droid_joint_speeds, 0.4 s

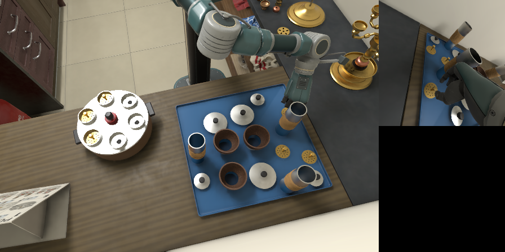R joints 93 0 -109 83 -117 90 -57, 560 103 66, -1 0 -100, 81 -58 -1, 14, tips 15 27 125, 15 67 126, 7 44 74, -10 40 66, -21 39 59. Torso joints 652. Base. Camera 825 -373 811, -41 12 -90, 37 93 -5

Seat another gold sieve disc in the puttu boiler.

[-0.08, -0.02, -0.06, -0.04, -0.06, -0.06, 0.04, 0.85, 0.000, 0.000, 0.000, 0.000, 0.000, 0.000, 0.000, 0.000, 0.000, 0.000, 0.000, 0.000, 0.000, 0.000, 0.000, 0.000, 0.000, 0.000, 0.000]
